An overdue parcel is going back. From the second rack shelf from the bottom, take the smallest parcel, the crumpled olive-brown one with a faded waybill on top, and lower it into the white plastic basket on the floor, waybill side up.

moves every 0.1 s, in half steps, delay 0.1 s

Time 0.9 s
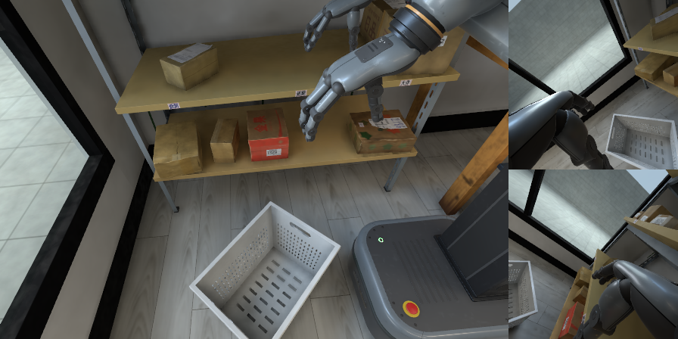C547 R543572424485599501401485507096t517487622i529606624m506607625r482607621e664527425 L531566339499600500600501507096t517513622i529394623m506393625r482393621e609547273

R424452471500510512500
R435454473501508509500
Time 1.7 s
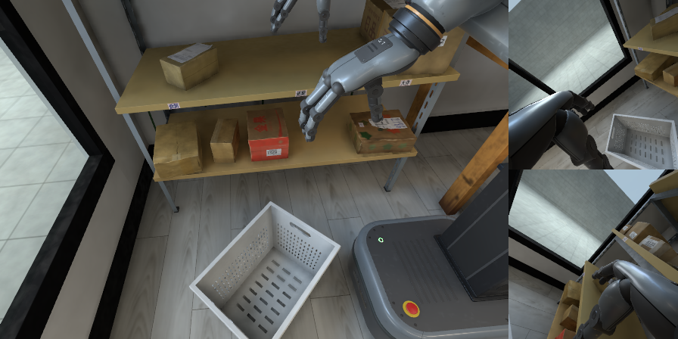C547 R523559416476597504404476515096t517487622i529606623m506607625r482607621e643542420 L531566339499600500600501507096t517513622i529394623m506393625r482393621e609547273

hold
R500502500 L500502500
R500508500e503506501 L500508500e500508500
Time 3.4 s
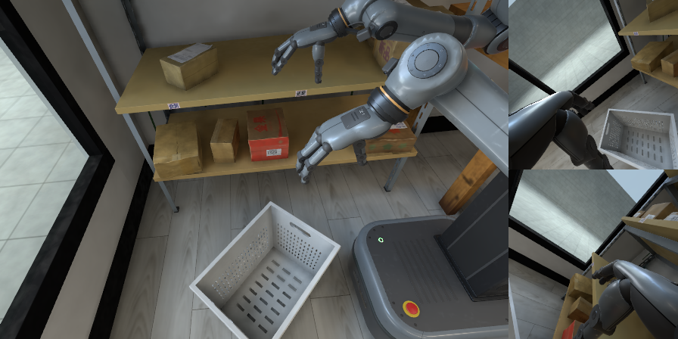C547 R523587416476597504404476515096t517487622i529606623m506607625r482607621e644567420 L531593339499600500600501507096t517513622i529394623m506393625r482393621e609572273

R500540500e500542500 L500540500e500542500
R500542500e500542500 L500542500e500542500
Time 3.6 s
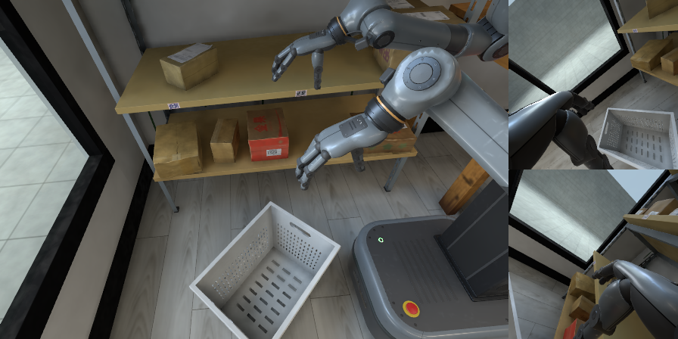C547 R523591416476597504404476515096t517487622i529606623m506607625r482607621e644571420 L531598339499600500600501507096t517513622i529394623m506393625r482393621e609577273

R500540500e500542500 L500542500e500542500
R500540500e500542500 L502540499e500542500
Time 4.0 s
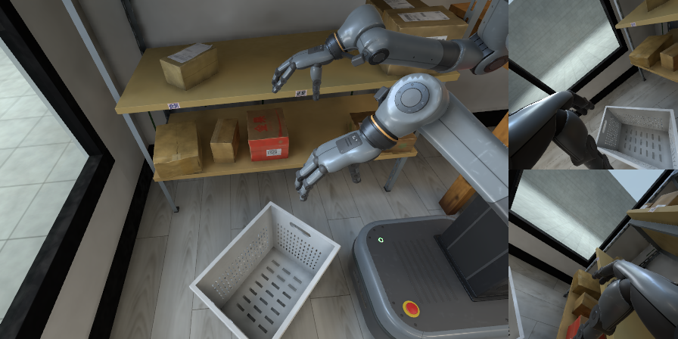C547 R523600416476597504404476515096t517487622i529606623m506607625r482607621e644580420 L531607339499600500600501507096t517513622i529394623m506393625r482393621e609586273

R500540500e500542500 L500540500e500542500
R500542500e500542500 L500542500e500542500
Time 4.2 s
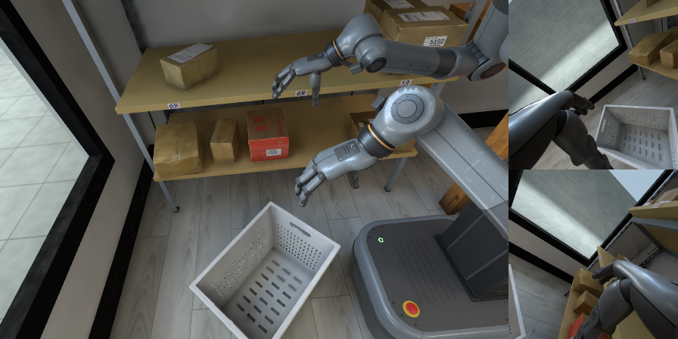C547 R523605416476597504404476515096t517487622i529606623m506607625r482607621e644585420 L531611339499600500600501507096t517513622i529394623m506393625r482393621e609590273

R500540500e500542500 L500542500e500542500
R500542500e502542499 L500542500e500542500
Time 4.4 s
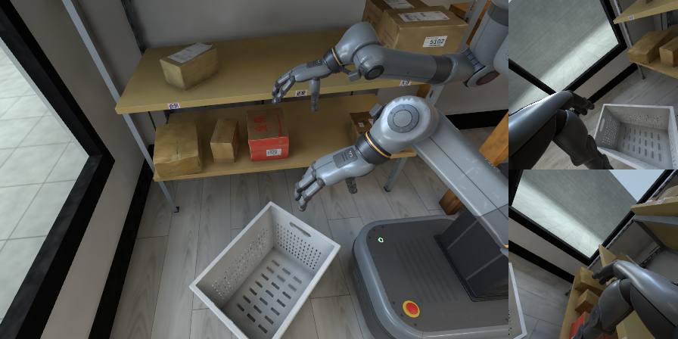C547 R523609416476597504404476515096t517487622i529606623m506607625r482607621e643589420 L531616339499600500600501507096t517513622i529394623m506393625r482393621e609595273

R500540500e500540500 L500538500e500542500
R500542500e501540502 L500540500e500540500
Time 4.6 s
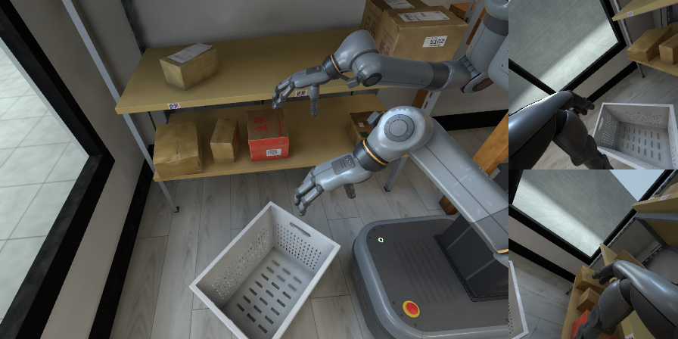C547 R523614416476597504404476515096t517487622i529606623m506607625r482607621e643594419 L531620339499600500600501507096t517513622i529394623m506393625r482393621e609599273

R500538500e501540502 L500538500e500540500
R500538500e500540500 L500540500e500540500
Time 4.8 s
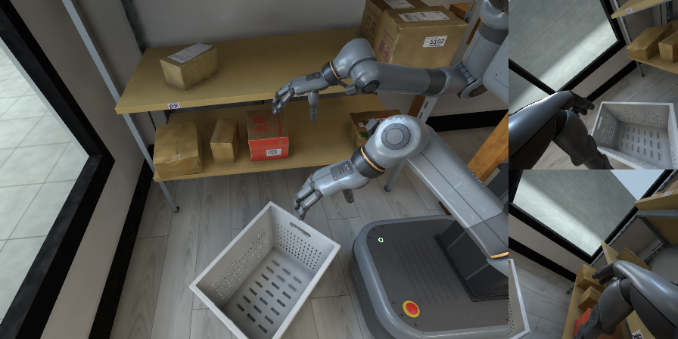C547 R523618416476597504404476515096t517487622i529606623m506607625r482607621e643598420 L531625339499600500600501507096t517513622i529394623m506393625r482393621e609604273

R500538500e500540500 L500540500e500540500
R500540500e500540500 L500540500e500540500
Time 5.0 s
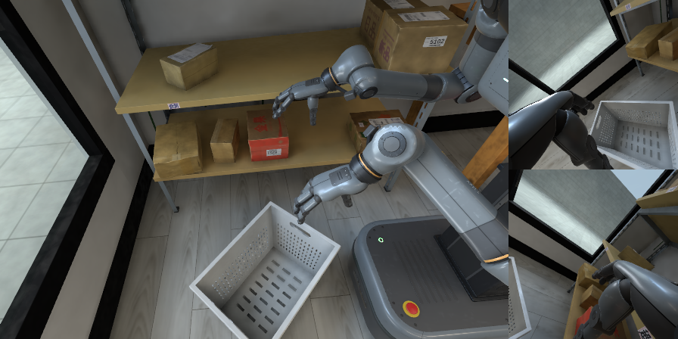C547 R523622416476597504404476515096t517487622i529606623m506607625r482607621e643603420 L531629339499600500600501507096t517513622i529394623m506393625r482393621e609608273

R500540500e502540499 L500540500e500540500
R500540500e502540499 L500540500e500540500
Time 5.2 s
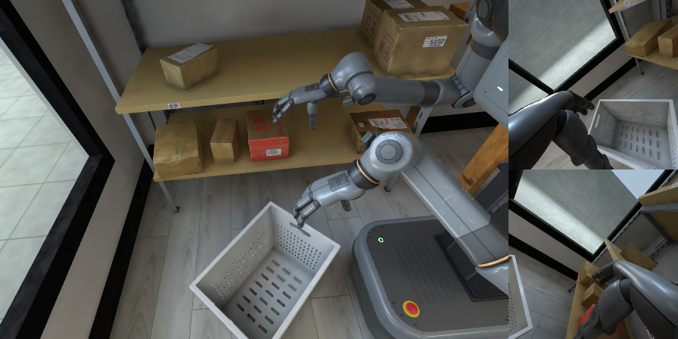C547 R523627416476597504404476515096t517487622i529606623m506607625r482607621e643607420 L531633339499600500600501507096t517513622i529394623m506393625r482393621e609612273

R500538500e500540500 L500538500e500540500
R500540500e501540502 L500540500e500540500
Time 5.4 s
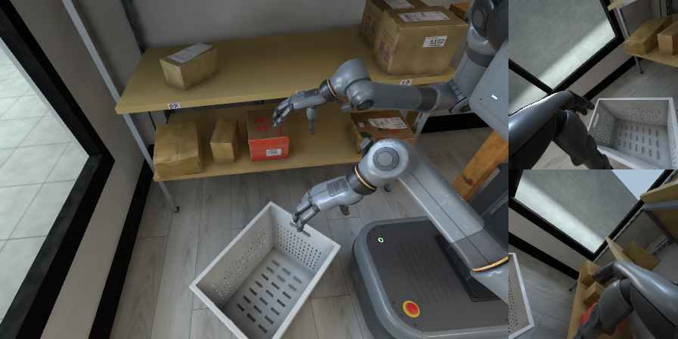C547 R523631416476597504404476515096t517487622i529606623m506607625r482607621e643611419 L531638339499600500600501507096t517513622i529394623m506393625r482393621e609616273

R500540500e501540502 L500540500e499540498
R502538499e500540500 L500538500e499540498
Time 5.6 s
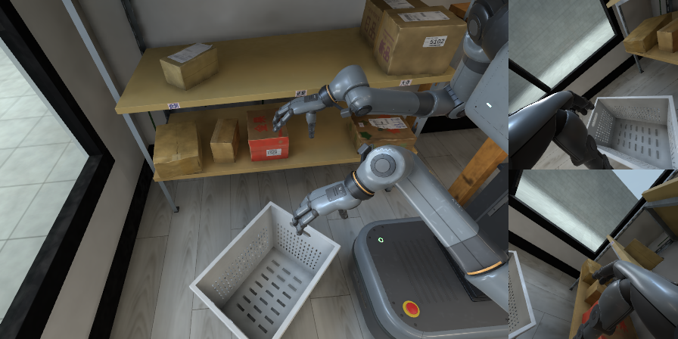C547 R523635416476597504404476515096t517487622i529606623m506607625r482607621e643615420 L531642339499600500600501507096t517513622i529394623m506393625r482393621e609621273

R502532499e498540501 L500532500e498540501
R500526500e498538504 L500524500e497538502
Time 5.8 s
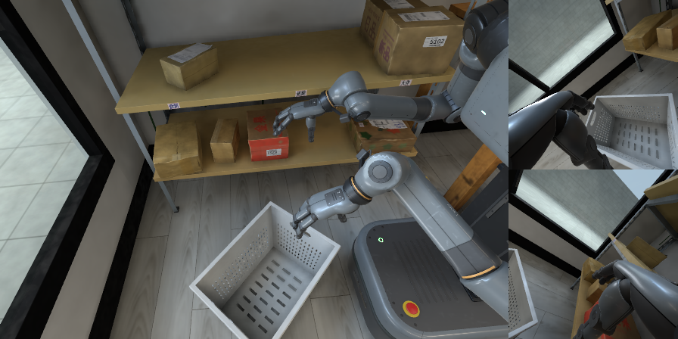C547 R523639416476597504404476515096t517487622i529606623m506607625r482607621e643620420 L531646339499600500600501507096t517513622i529394623m506393625r482393621e609625273

R498518501e497526502 L500518500e498526501
R500510500e500512500 L500510500e500512500
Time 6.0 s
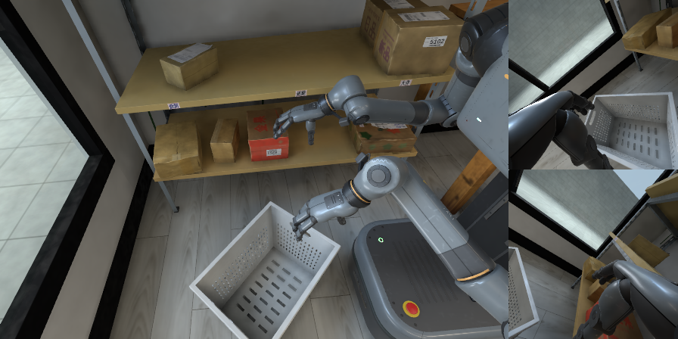C547 R523642416476597504404476515096t517487622i529606623m506607625r482607621e643624420 L531648339499600500600501507096t517513622i529394623m506393625r482393621e609629273

hold
hold
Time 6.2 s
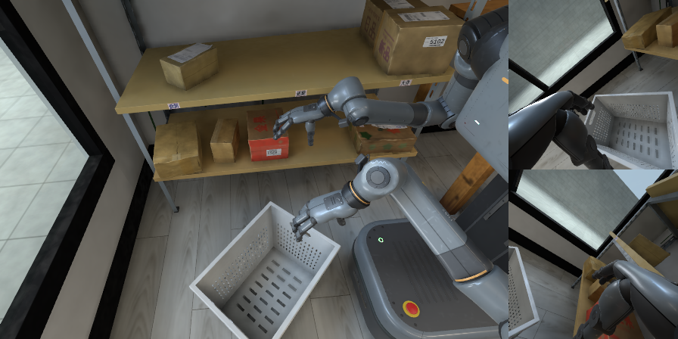C547 R523642416476597504404476515096t517487622i529606623m506607625r482607621e643626420 L531649339499600500600501507096t517513622i529394623m506393625r482393621e608631273

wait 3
Rt500499500i500501500
Rt500494498i501507497m500504498r500502499
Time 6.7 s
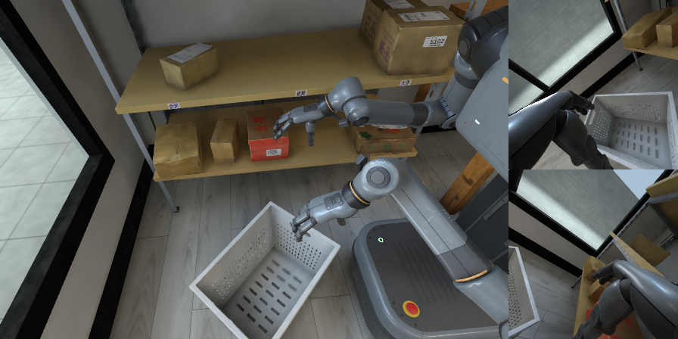C547 R523642416476597504404476515096t517487622i529606623m506607625r482607621e643625420 L531649339499600500600501507096t517513622i529394623m506393625r482393621e609631273

Rt500486493i502516491m500512493r499508496
Rt500480488i502521485m500519487r499514491
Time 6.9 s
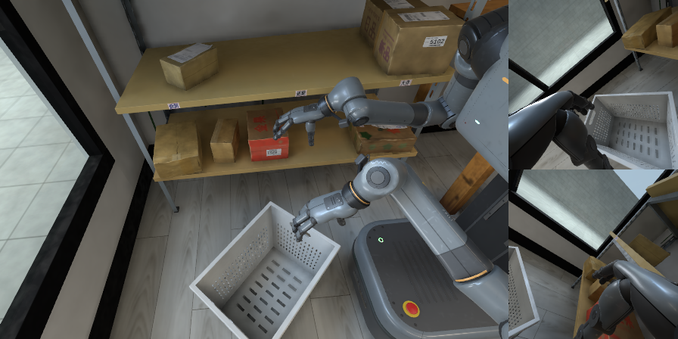C547 R523643416476597504404476515096t517484621i529609622m506609624r482608621e643625420 L531649339499600500600501507096t517513622i529394623m506393625r482393621e609631273

Rt500482487i502518486m500519486r498515489
Ri501511489m500513489r498515488
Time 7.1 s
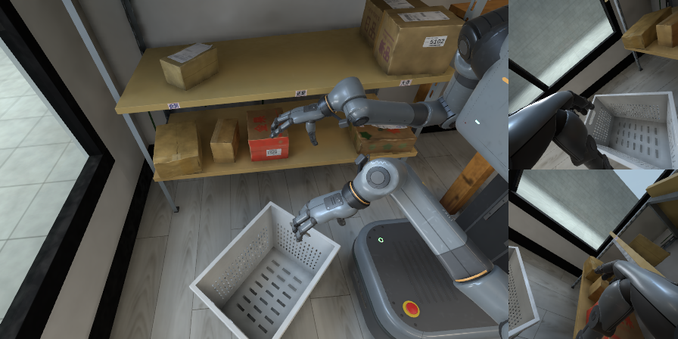C547 R523643416476597504404476515096t517471613i531622615m506622615r481617615e643625420 L531649339499600500600501507096t517513622i529394623m506393625r482393621e609631273

Rt500495495r499510491
Ri500502498r499507494
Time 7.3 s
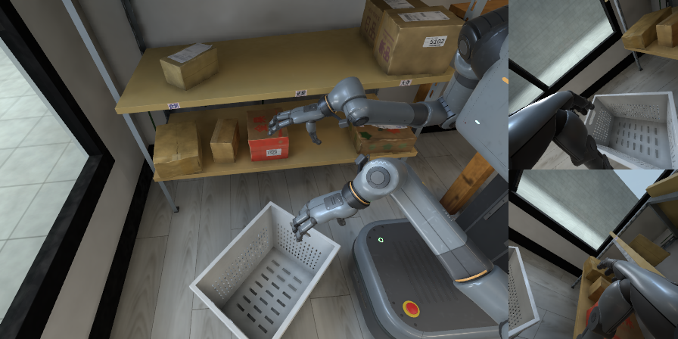C547 R523643416476597504404476515096t517464608i532629607m506630609r480626608e643625420 L531649339499600500600501507096t517513622i529394623m506393625r482393621e609631273

hold
R490492499500502500500 L499496496
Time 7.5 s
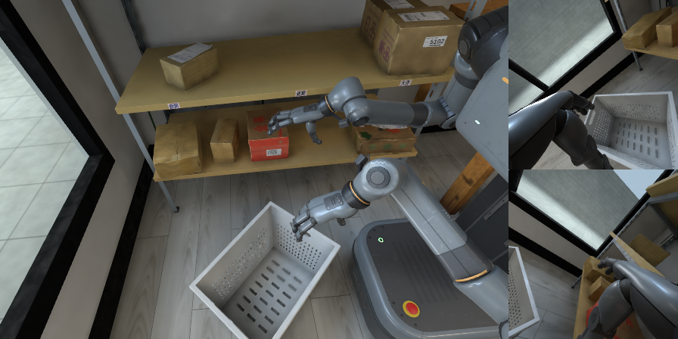C547 R523643416476597504404476515096t517464607i532630606m506631607r480630604e643625420 L531649339499600500600501507096t517513622i529394623m506393625r482393621e609631273

R475476497500504500500 L501486487
R457460497500506500500 L502476482
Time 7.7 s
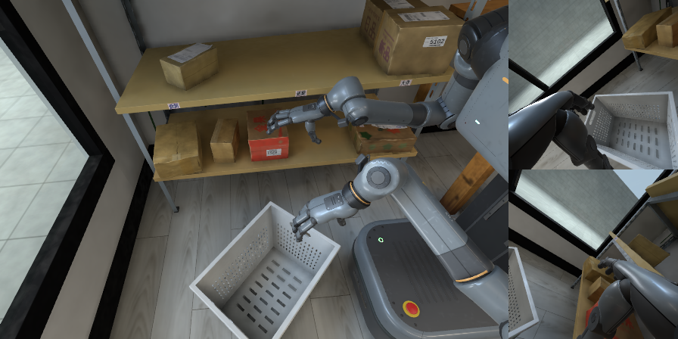C547 R521641416476597504404476516096t517463606i532630606m506631607r480631604e642626420 L531648338499600500600501507096t517513622i529394623m506393625r482393621e609631273

R444448498500508500500 L504470476
R433440500500510500500 L503470475
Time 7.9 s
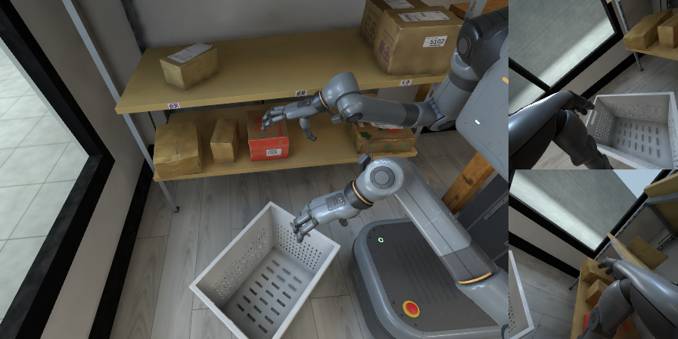C547 R516637416476597505405476518096t517463606i532630606m506631607r480631604e636627420 L531645336499600500600501507096t517513622i529394623m506393625r482393621e609631272

R424434504500512500500 L503470475
R420430509500514500500 L503470475
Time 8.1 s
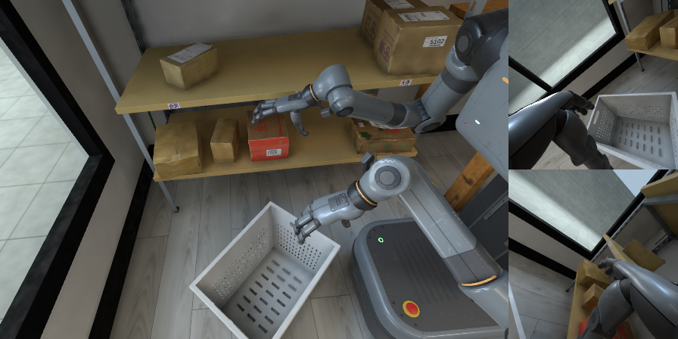C547 R509630416477597505405476522096t517463606i532630606m506631607r480631604e625629421 L531642333499600500600501508096t517513622i529394623m506393625r482393621e609630271

R419430515500514500500 L504470476
R418432517501514502500 L503468475
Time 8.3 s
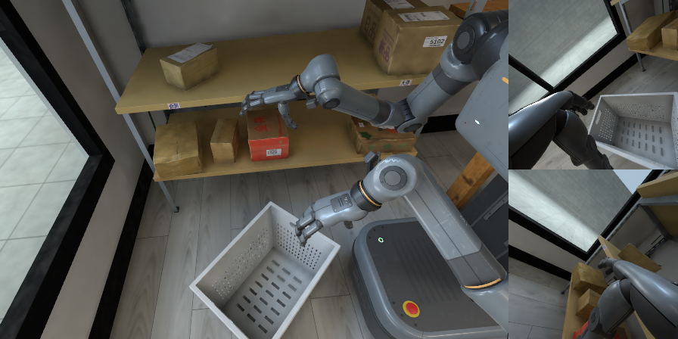C547 R500622417477597506407476527096t517463606i532630606m506631607r480631604e612629421 L532639331499600500600501507096t517513622i529394623m506393625r482393621e609630270

R417436523501514502500 L503468475
R418440532501514502500 L502470477
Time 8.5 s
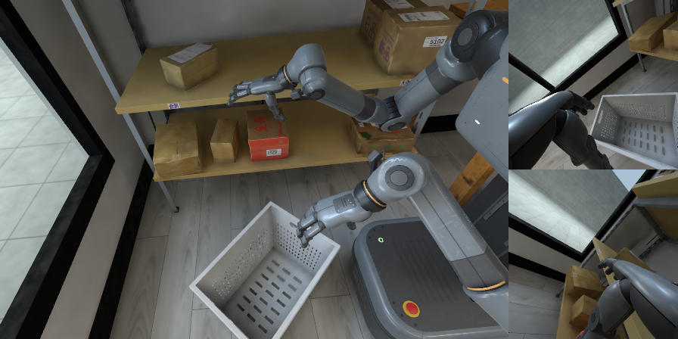C547 R491615419477597508408476532096t517463606i532630606m506631607r480631604e599626421 L532635328499600500600501508096t517513622i529394623m506393625r482393621e609630269

R420442538502514503500 L501474480
R420446545501516504500e423450510 L502482484
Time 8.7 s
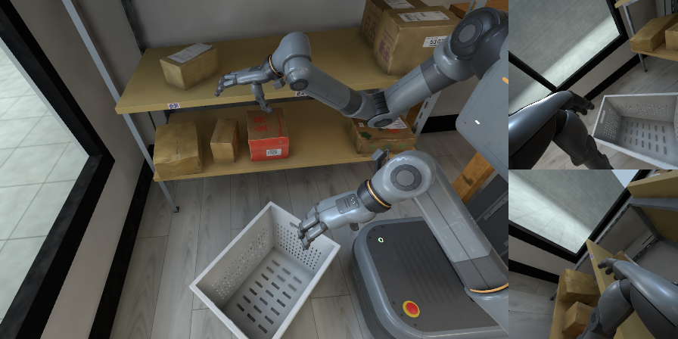C547 R482609423478597509410476537096t517463606i532630606m506631607r479631604e588622421 L532632326499600500600501507096t517513622i529394623m506393625r482393621e609630269

R421452551501516504500
R425458561503514505500 L502498499
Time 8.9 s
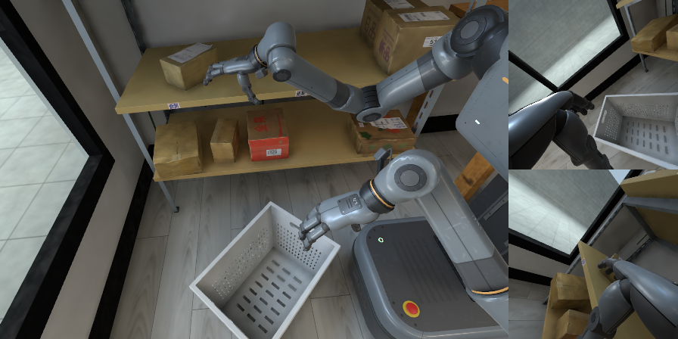C547 R473603428477597511413475542096t517463606i532630606m506631607r479631604e579617422 L533631324499600500600501508096t517513622i529394623m506393625r482393621e609630268

R428464568503514505500
R429472575503514505500
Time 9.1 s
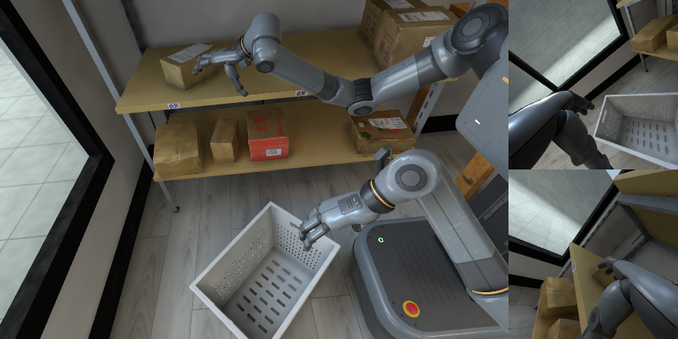C547 R465599435477596513415474546096t517463606i532630606m506631607r479631604e572611423 L533631324499600500600501508096t517513622i529394623m506393625r482393621e609630268

R434478581503514505500
R440486587504514507500
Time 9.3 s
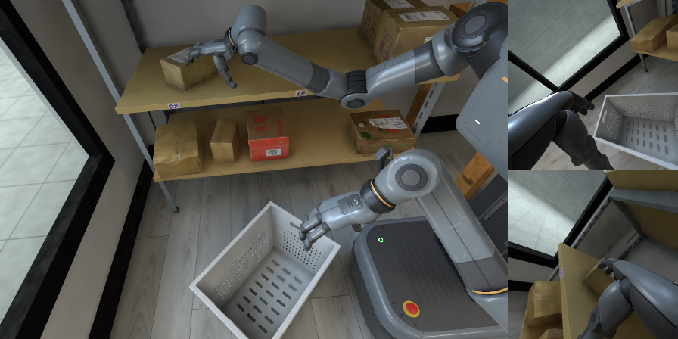C547 R458596443477596514418473550096t517463606i532630606m506631607r479631604e567605423 L533631324499600500600501508096t517513622i529394623m506393625r482393621e609630268

R445492591504514507500
R451498589504512507500
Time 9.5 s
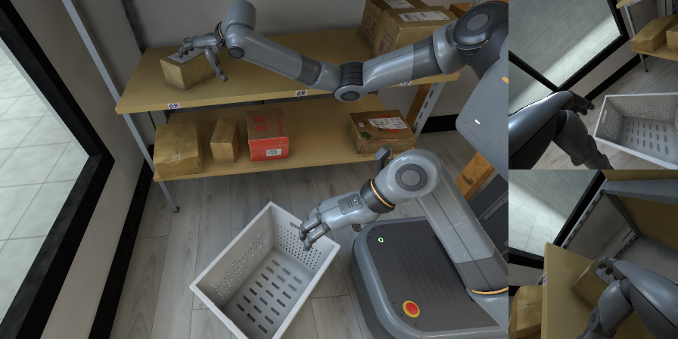C547 R451594453476596517422471555096t517463606i532630606m506631607r479631604e562598424 L533631324499600500600501508096t517513622i529394623m506393625r482393621e609630268

R460502581504510507500
R469506570503508505500
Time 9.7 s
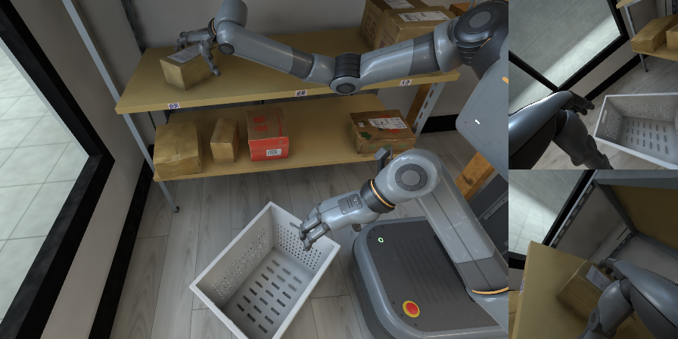C547 R446594462475595519424469558096t517463606i532630606m506631607r479631604e559592425 L533631324499600500600501508096t517513622i529394623m506393625r482393621e609630268

R477506556503506505500
R485506539504504502500
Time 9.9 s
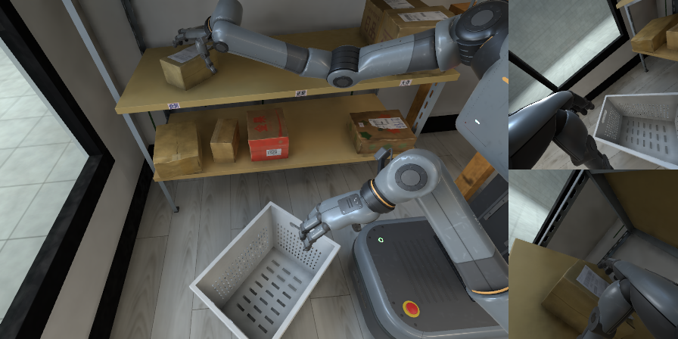C547 R443594469474595520427468560096t517463606i532630606m506631607r479631604e556588425 L533631324499600500600501508096t517513622i529394623m506393625r482393621e609630268

R493504519
R499502506
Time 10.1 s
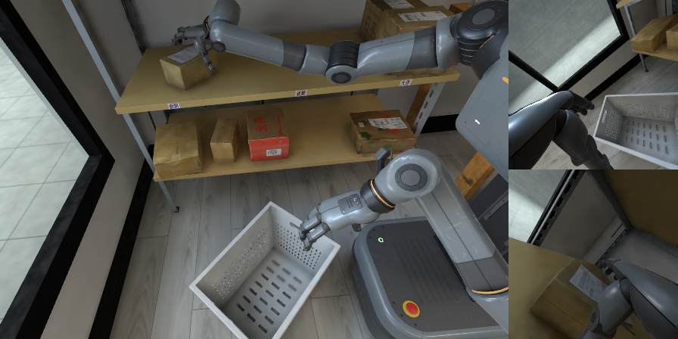C547 R442595473474594521427467560096t517463606i532630606m506631607r479631604e555584425 L533631324499600500600501508096t517513622i529394623m506393625r482393621e609630268

R500500500501500502500
hold
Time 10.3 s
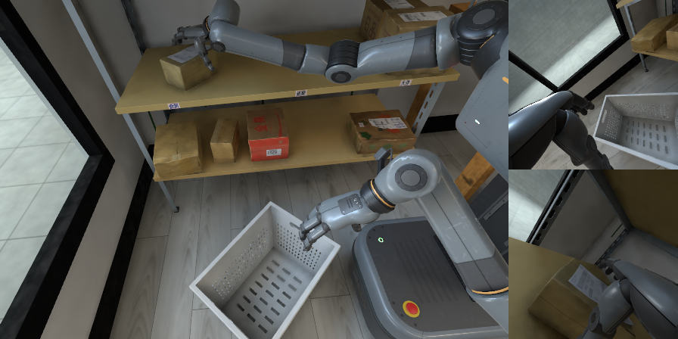C547 R442595473474594522428466560096t517463606i532630606m506631607r479631604e555584425 L533631324499600500600501508096t517513622i529394623m506393625r482393621e609630268

hold
R491504508498498497500
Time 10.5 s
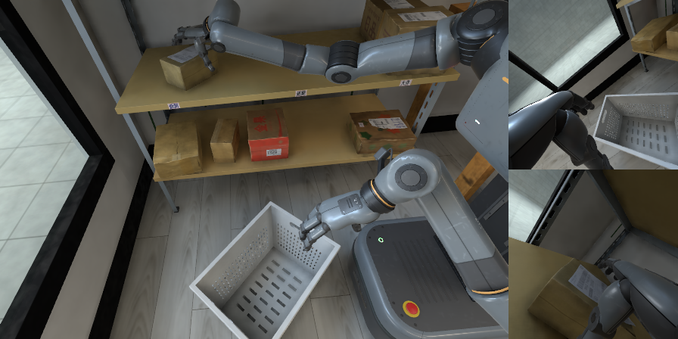C547 R442595473474594522428466560096t517463606i532630606m506631607r479631604e555584425 L533631324499600500600501508096t517513622i529394623m506393625r482393621e609630268

R481508515496498493500
R481510515493498493500
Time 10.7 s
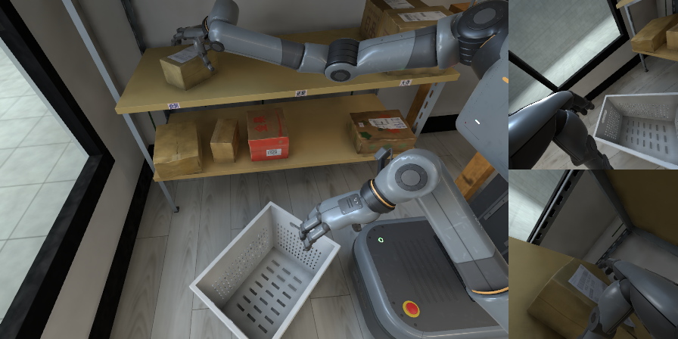C547 R440596474475595520427468560096t517463606i532630606m506631607r479631604e554583425 L533631324499600500600501508096t517513622i529394623m506393625r482393621e609630268

R486514511493498493500
R491514508496500493500
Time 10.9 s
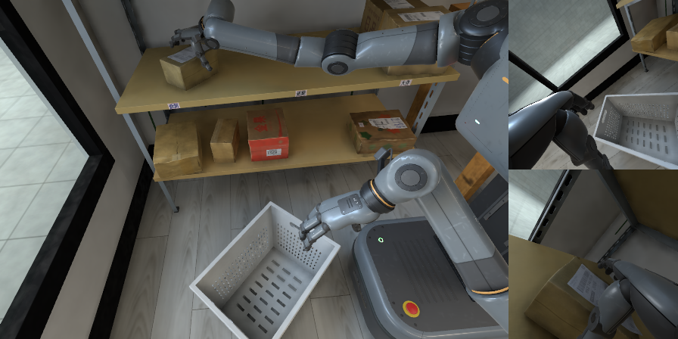C547 R439597475478596517425472560096t517463606i532630606m506631607r479631604e551576423 L533631324499600500600501508096t517513622i529394623m506393625r482393621e609630268

R494512506497500495500
hold
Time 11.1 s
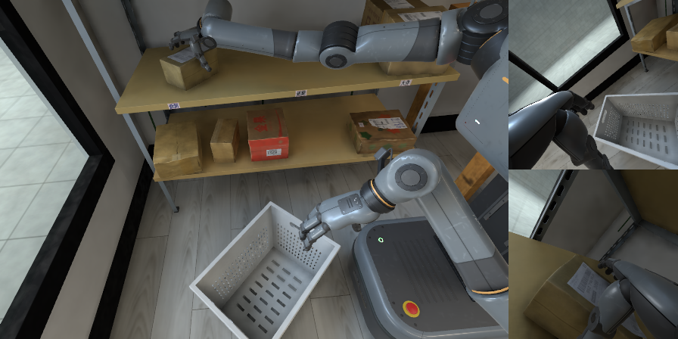C547 R438599476480597516425475561096t517463606i532630606m506631607r479631604e549571421 L533631324499600500600501508096t517513622i529394623m506393625r482393621e609630268

hold
hold
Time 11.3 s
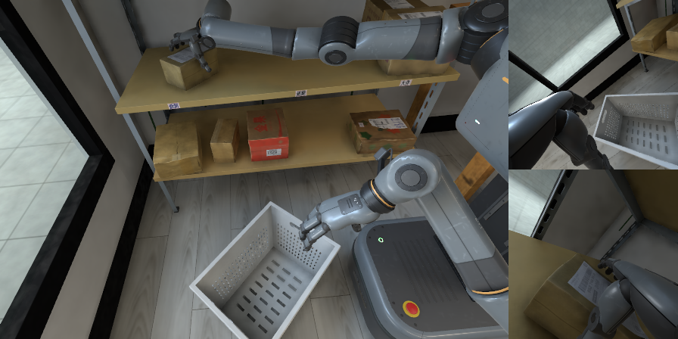C547 R438599476481597515424475561096t517463606i532630606m506631607r479631604e548568420 L533631324499600500600501508096t517513622i529394623m506393625r482393621e609630268

Rt500505503i499494505m500495504r501495505
hold
Rt500505504i499494505m500496504
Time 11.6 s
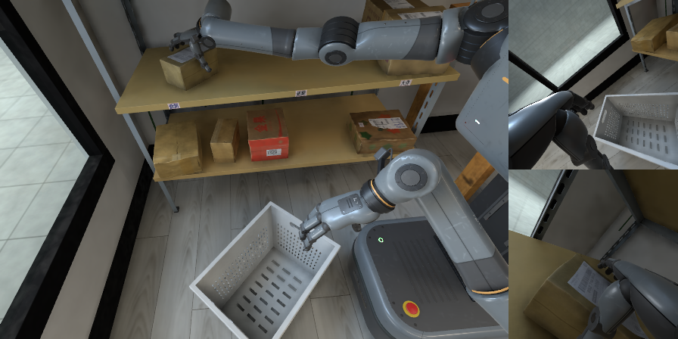C547 R438599476481597515424475561096t517464607i532629607m506630608r480630605e548568420 L533631324499600500600501508096t517513622i529394623m506393625r482393621e609630268

Rt500504505i499494504m500496504r501495504
Rt500504505i499495504m500496504r501495504
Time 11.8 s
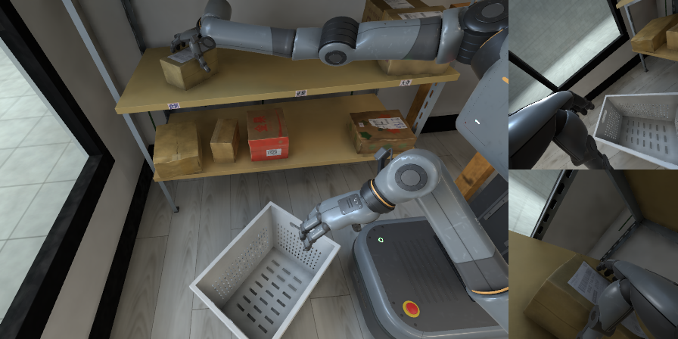C547 R438599476481597515424475561096t517468610i531625611m506626611r480626608e548568420 L533631324499600500600501508096t517513622i529394623m506393625r482393621e609630268

Rt500504504i500499500m500495504r501495504
Rt500504502i500501499m500495504r501495504
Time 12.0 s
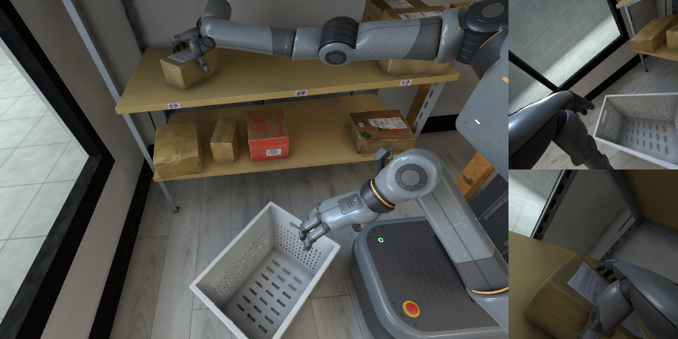C547 R438599476481597516424475561096t517471613i531622613m506624614r480623611e548568420 L533631324499600500600501508096t517513622i529394623m506393625r482393621e609630268

R500502500499500498500m500495504r501495504
Rt500502501m500495503r500499500
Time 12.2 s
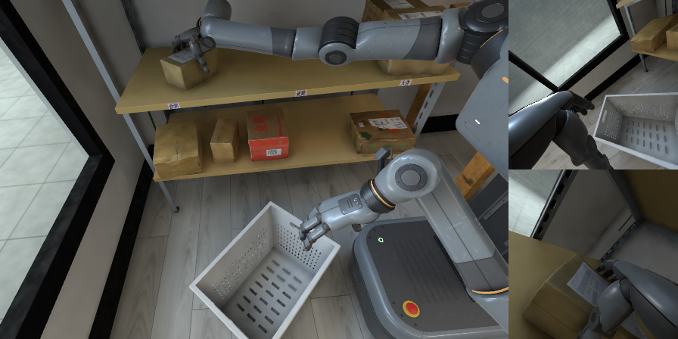C547 R438599476481597516424475561096t517473615i531622612m506621616r481621613e548568420 L533631324499600500600501508096t517513622i529394623m506393625r482393621e609630268

Rt500497499m500495504
Rt500499499i500499500m500499500r500497501
